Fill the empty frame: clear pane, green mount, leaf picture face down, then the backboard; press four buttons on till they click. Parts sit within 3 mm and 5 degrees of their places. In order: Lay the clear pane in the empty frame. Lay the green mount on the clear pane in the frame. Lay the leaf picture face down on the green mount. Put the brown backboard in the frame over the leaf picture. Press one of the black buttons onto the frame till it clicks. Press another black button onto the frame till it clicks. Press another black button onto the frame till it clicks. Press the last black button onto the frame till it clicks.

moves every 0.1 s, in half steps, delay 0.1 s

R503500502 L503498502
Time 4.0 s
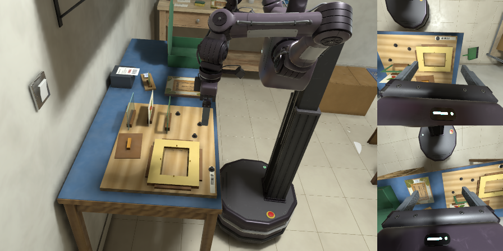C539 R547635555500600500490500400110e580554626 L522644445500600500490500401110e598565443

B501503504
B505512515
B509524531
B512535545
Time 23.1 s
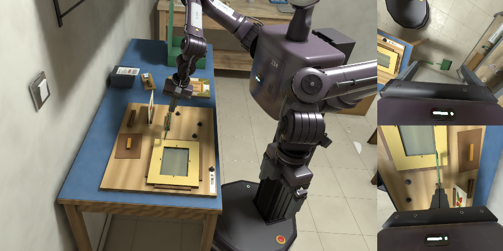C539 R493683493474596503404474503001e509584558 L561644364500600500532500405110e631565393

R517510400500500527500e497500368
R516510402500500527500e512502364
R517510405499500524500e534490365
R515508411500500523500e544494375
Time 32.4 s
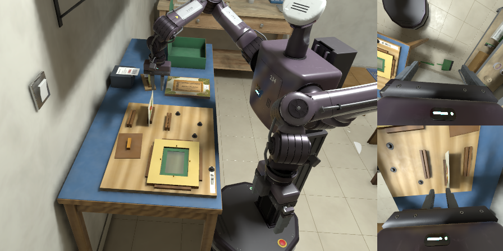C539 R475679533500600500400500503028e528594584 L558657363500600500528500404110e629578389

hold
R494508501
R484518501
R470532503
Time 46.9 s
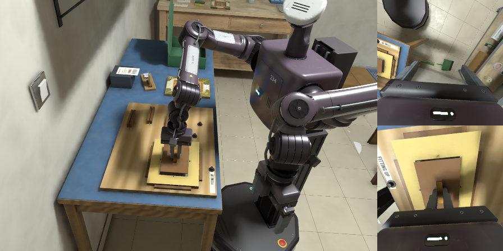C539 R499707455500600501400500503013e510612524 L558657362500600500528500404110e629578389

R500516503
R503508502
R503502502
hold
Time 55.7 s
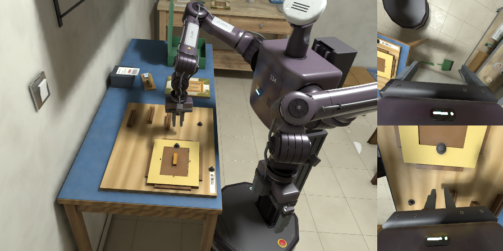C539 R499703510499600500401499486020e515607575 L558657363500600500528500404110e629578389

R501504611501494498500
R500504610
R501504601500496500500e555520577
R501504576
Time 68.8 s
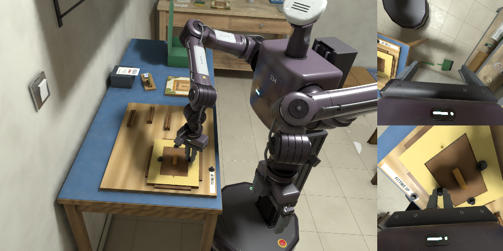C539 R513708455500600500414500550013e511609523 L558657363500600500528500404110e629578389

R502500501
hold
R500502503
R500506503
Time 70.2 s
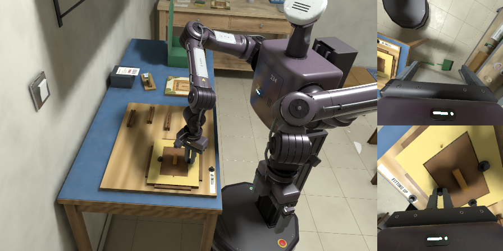C539 R513710455499600500414499550013e511611522 L558657363500600500528500404110e629578389

R502530501
R502530501
hold
hold
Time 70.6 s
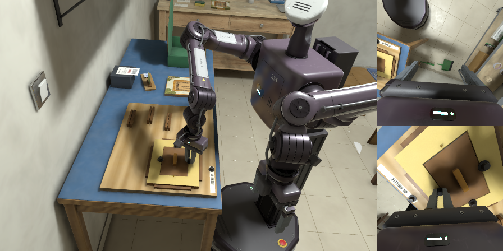C539 R513710455499600500414499551013e511612522 L558657363500600500528500404110e628578389

hold
R502516501498500499510
R502504501498500499507
R502502501
R504498501
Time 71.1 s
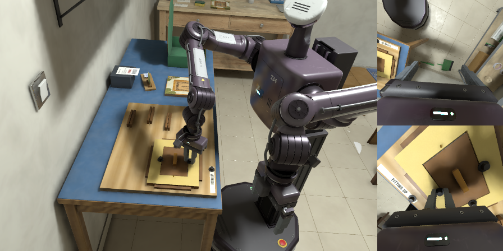C539 R513710455500600500414500551022e511611523 L557657362500600500528500404110e628578389

R504486501e505488496
R509472502
R532464494500504500500
R560466487500508500500
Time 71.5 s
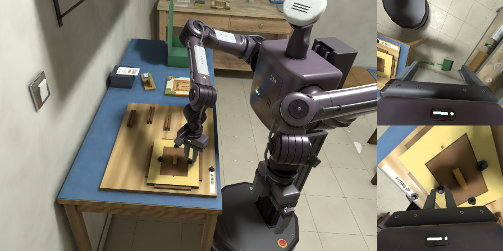C539 R516706454500600500414500552020e512608523 L558657362500600500528500404110e629578389

R579484482500512500500
R584502478500514500500
R568508483500510500500
R543504490500506500500
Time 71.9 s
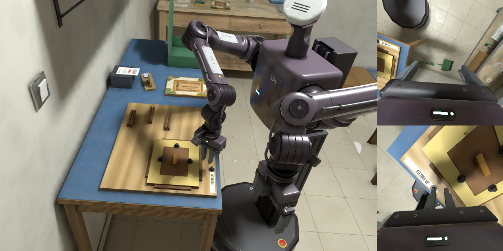C539 R532704449500600500419500559020e514609517 L558657362500600500528500404110e629578389

R521502498500504500500
hold
hold
hold
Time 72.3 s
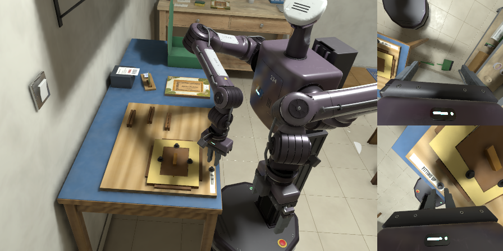C539 R535705449500600500420500560020e515610515 L558657362500600500528500404110e629578389

R500510503
R500522503
R502534501
R502538501
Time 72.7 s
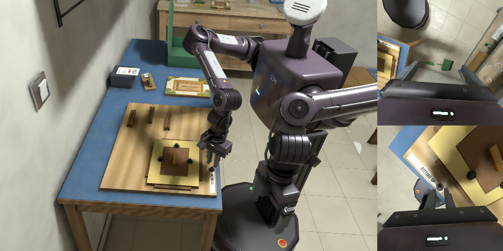C539 R534709449500600500420500560020e514612514 L558657362500600500528500404110e629578389

R500530503
R500518503
R500508503
hold
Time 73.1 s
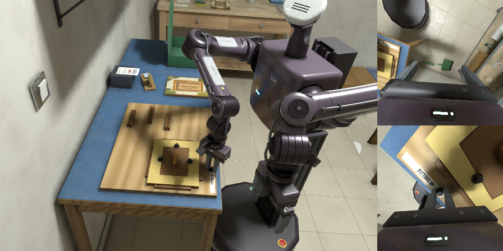C539 R534714449500600500420500560020e514615513 L558657362500600500528500404110e629578389

R502500501500498500480
hold
hold
hold
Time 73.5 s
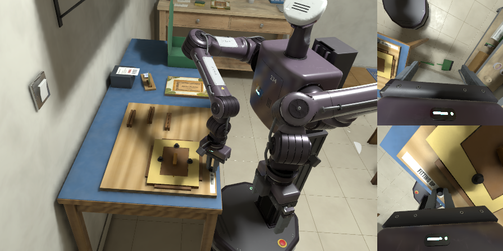C539 R534714449500600500420500559013e514615513 L558657362500600500528500404110e629578389

hold
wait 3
R500484503
R498466503500502500500
R481452496500510500500
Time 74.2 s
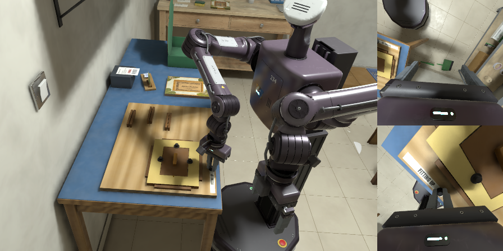C539 R534711449500600500420500560013e514613514 L558657362500600500528500404110e629578389

R459448484500518500500
R435466476500528500500
R420488470500536500500e508502483
R412500467497538500500e509508474
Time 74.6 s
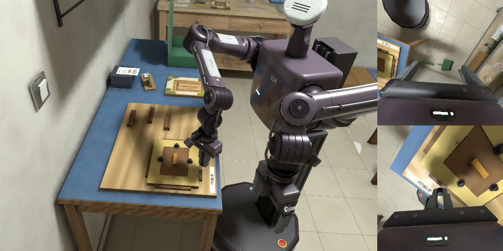C539 R521704443501600501434500575013e515611513 L558657362500600500528500404110e629578389

R411500468499536502500
R414500471499536502500
R423504472499534502500
R447514480499524502500
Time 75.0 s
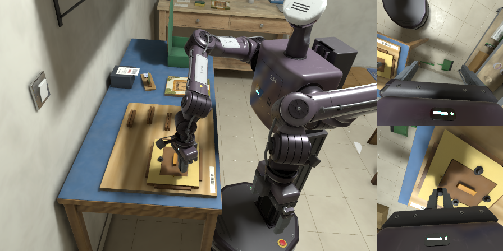C539 R502704436501600500457500590013e518615506 L558657362500600500528500404110e629578389

R472520491499512502500
R490514500
hold
R503498502
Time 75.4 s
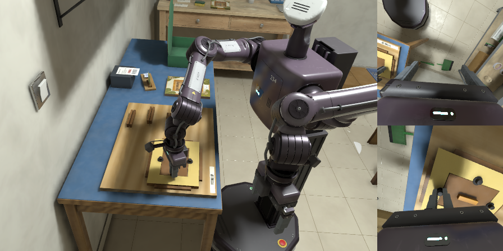C539 R498708435500600500462500592013e519617504 L558657362500600500528500404110e629578389

hold
hold
R502504504
R502508504
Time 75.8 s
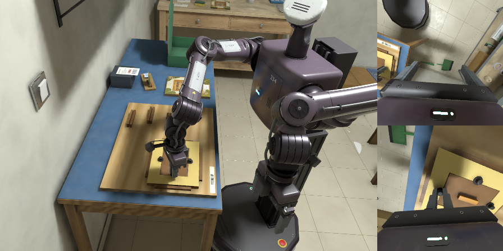C539 R498708434500600500461500592013e519618504 L558657362500600500528500404110e629578389

R502512504
R503512502502500501500
R503508502
R502502501
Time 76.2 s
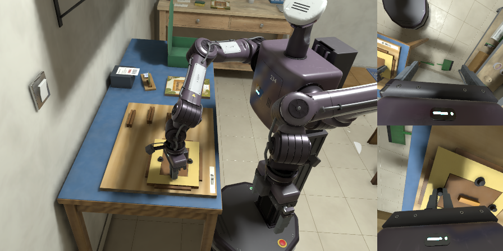C539 R498710435499600501461499592013e519619503 L558657362500600500528500404110e629578389

hold
hold
R502510501
R502520501
R502526501
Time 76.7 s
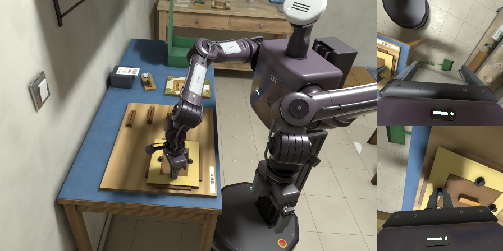C539 R498710435499600501462499592013e519619503 L558657363500600500528500404110e629578389

R502530501
hold
hold
R502514501500500500510
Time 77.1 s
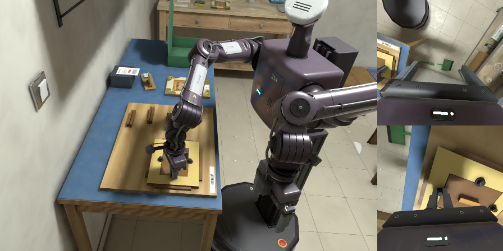C539 R498711435499600500462499592013e519620502 L558657363500600500528500404110e628578389

R502502501
R502500501
R502496501
R504482501498500499500
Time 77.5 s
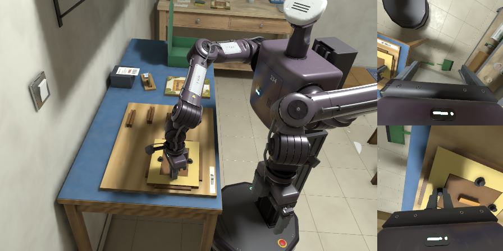C539 R498710435500600501462499592023e519619503 L558657362500600500528500404110e629578389

R505462504
R512434504e510456503
R519410504500500500537e522428504
R535404504e528424503
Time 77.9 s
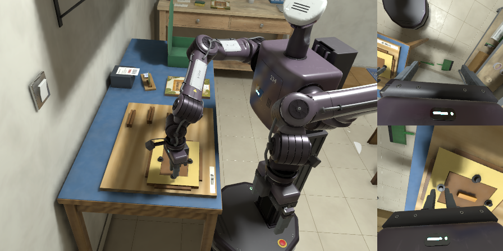C539 R499700434500600500462500592030e521609505 L558657362500600500528500404110e629578389

R546412502e529432504
R540436500e527450500
R526460502e524464498
R512482504e514484495
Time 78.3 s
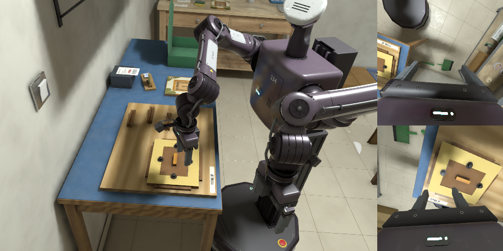C539 R507683434500600500462500592060e526596506 L558657362500600500528500404110e629578389

R503494502500500500500
hold
hold
hold
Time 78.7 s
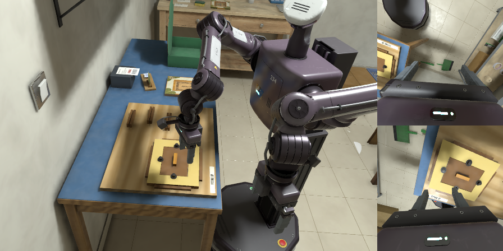C539 R508682434500600500462500592060e527596506 L558657362500600500528500404110e629578389

hold
R502498504
hold
hold
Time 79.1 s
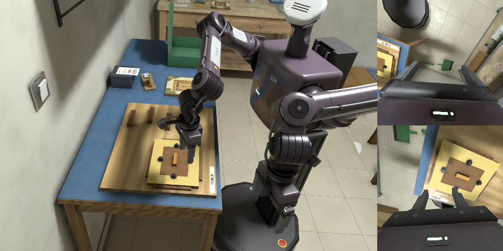C539 R508682434500600500462500592060e527596506 L558657362500600500528500404110e629578389

hold
hold
hold
hold
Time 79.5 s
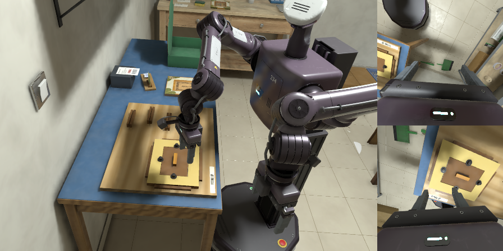C539 R508682434500600500462500592060e527596506 L558657362500600500528500404110e629578389

done
